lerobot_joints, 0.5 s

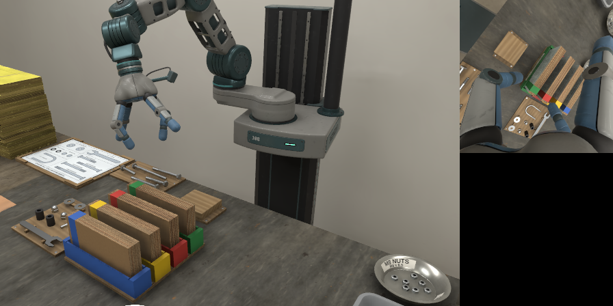R joints 95 -74 29 85 -39 56 33, 502 -186 233, 18 31 -93, 94 -33 7, 76, tips 0 -47 157, 124 0 138, 0 48 157, -124 0 138. Torso joints 581. Base. Camera 1273 377 620, -83 -36 -41, -40 91 1
{"j1.pos": 95.0, "j2.pos": -74.4, "j3.pos": 28.9, "j4.pos": 85.3, "j5.pos": -39.4, "j6.pos": 55.5, "j7.pos": 32.8, "grip.pos": 47, "thumb_x.pos": 0.0, "thumb_y.pos": -47.2, "thumb_z.pos": 157.2, "index_x.pos": 123.8, "index_y.pos": 0.0, "index_z.pos": 138.4, "middle_x.pos": 0.0, "middle_y.pos": 47.6, "middle_z.pos": 157.3, "ring_x.pos": -124.1, "ring_y.pos": 0.0, "ring_z.pos": 138.0, "t1.pos": 581.0, "forward.pos": 0.0, "left.pos": 0.0, "turn_left.pos": 0.0}

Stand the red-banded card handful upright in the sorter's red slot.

{"done": true}
